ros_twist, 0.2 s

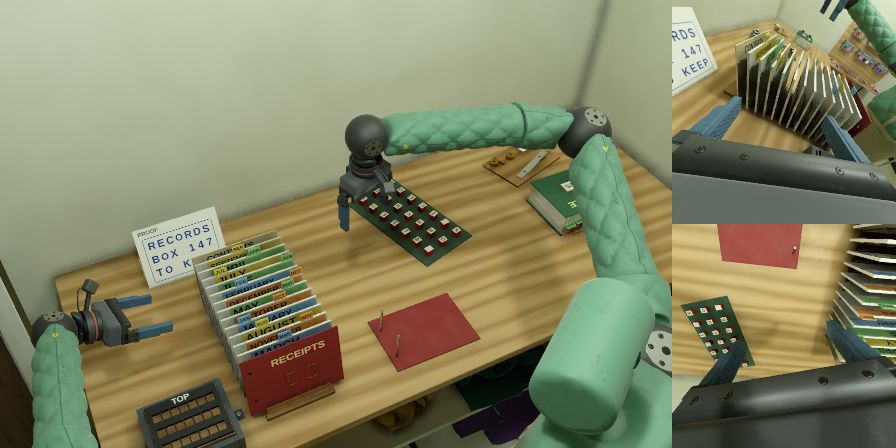R 720 -168 275, 0 0 -100, 0 100 0, 110. L 883 289 167, -21 -93 -29, -96 14 23, 110. Base. Camera -101 680 1388, 52 -49 -70, -68 -73 -1

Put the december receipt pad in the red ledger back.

right_twist: {linear: {x: 0.000, y: 0.000, z: 0.000}, angular: {x: 0.00, y: 0.00, z: 0.00}}
right_gripper: {position: 0.110}
left_twist: {linear: {x: -0.043, y: 0.042, z: -0.048}, angular: {x: 0.08, y: -0.07, z: -0.35}}
left_gripper: {position: 0.110}
cmd_vel: {linear: {x: 0.000, y: 0.000}, angular: {z: 0.00}}
